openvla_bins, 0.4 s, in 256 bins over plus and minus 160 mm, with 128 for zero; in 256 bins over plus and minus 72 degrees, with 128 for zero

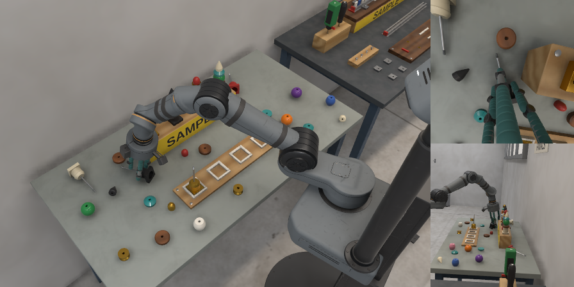R -271 92 1430, -22 56 80, -11 -83 55, 43. Base. Camera 2027, 0 -65 -76

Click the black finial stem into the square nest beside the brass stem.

128 125 107 128 137 139 69 128 128 128
